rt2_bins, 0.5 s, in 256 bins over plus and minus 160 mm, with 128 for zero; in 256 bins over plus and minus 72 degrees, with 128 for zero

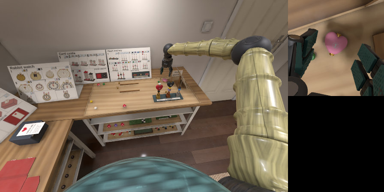R 954 -321 108, 14 -9 -99, -55 -84 0, 68. Base. Head -7 45. Camera 132 -10 651, 70 -9 -71, -12 -99 0

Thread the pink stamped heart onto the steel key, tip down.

0 135 127 109 130 131 125 101 128 128 128 128 128
